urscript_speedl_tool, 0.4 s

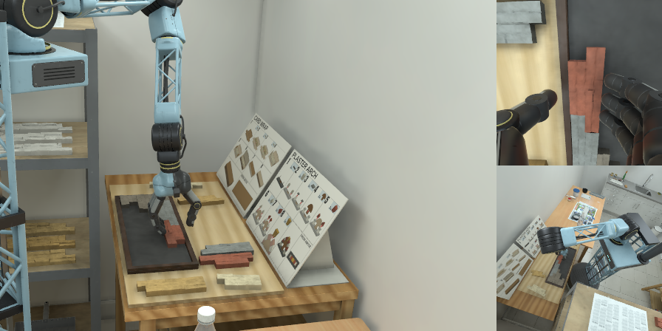R -165 797 1637, 12 99 3, -97 12 -22, 64, tips 0 -44 176, 30 43 178, 0 43 178, -30 43 178. Camera 870, 3 34 94, 100 -8 0

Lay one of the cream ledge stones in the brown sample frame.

speedl(in_tool([0.196, -0.115, -0.033, 0.40, 0.08, 1.20]), a=5)
rq_move(144)
set_thumb([0.000, 0.000, 0.000])
set_index([0.000, 0.000, 0.000])
set_middle([0.000, 0.000, 0.000])
set_ring([0.000, -0.003, 0.000])
